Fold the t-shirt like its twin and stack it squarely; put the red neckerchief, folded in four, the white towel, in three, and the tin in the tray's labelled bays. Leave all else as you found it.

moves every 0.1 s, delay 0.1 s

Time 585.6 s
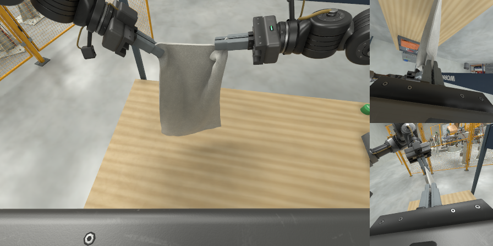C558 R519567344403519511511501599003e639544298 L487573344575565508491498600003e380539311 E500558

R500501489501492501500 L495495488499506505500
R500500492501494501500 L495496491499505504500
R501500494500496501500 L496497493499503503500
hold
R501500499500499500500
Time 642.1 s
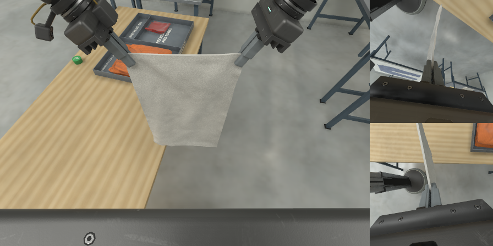C558 R532572334457590500499500600003e615498299 L471572333548587500499500600003e381520306 E500558

L499499499 B500500432
B500500439
B500500443
B500500449
B500500455
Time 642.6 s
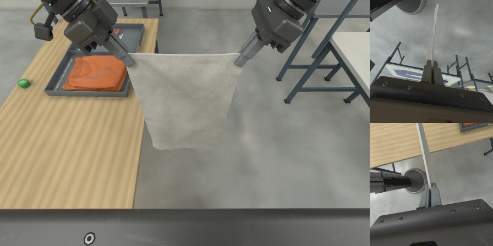C558 R532572334457590500499500600003e614498301 L471572333548587500499500600003e380520304 E500558

R498500500 B500500461
B500500467
B500500475
L498500499 B500501482
B500501489
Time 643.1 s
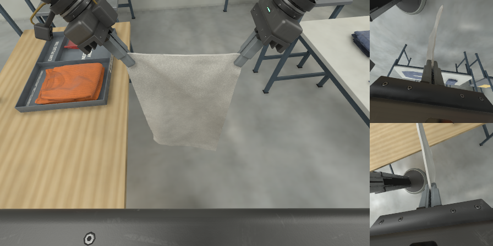C558 R532573334457590500499500600003e614498299 L471572333548588500499500600003e381520306 E500558

hold
B502501499
R499500500 L499500500 B506501501
B510501500
B513500499
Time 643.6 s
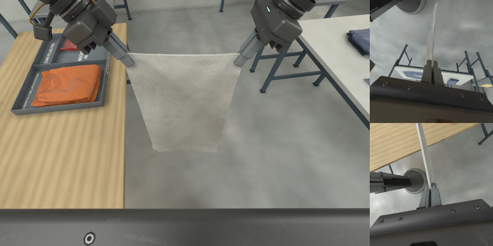C558 R532572334457590500499500600003e615498300 L471572333549587500499500600003e381520307 E500558

B517500498
B521500499
B524500499
B528500498
B531500498
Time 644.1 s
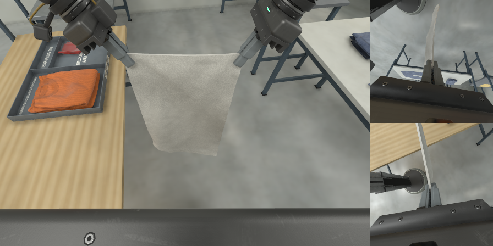C558 R532572334457590500499500600003e615498298 L471572333549587500499500600003e381520305 E500558

B534500498
B537500498
B541500498
B543500499
B547500499
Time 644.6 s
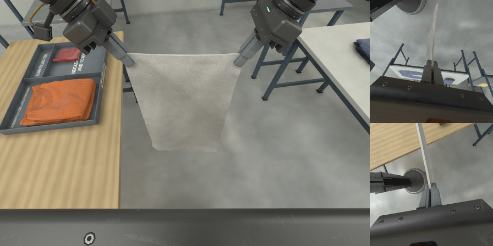C558 R531573334457590500499500600003e615498299 L471572333549587500499500600003e381520306 E500558

B550500499
B552500499
B555500499
B557500499
B560500499
